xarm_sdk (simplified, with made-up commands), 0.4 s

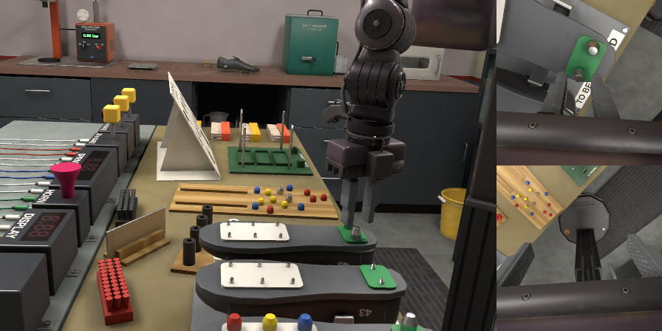R 376 25 589, 0 0 -100, 0 -100 0, 110. L 19 589 178, 0 0 -100, -52 -86 0, 27. Base. Camera -239 1269 487, 54 -78 -32, -81 -58 5
right.set_servo_cartesian([375.8, 24.5, 589.3, 179.9, -0.1, 0.0])
right.set_gripper_position(850)
left.set_servo_cartesian([18.5, 588.6, 177.9, -179.8, 0.1, -31.2])
left.set_gripper_position(210)
base.move(0.0, 0.0, 0.0)

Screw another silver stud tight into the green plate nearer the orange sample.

right.set_servo_cartesian([376.3, 22.5, 589.2, 179.9, 0.0, 0.0])
left.set_servo_cartesian([60.9, 543.3, 217.5, -179.8, 0.0, -22.3])
base.move(0.0, 0.1, 0.0)
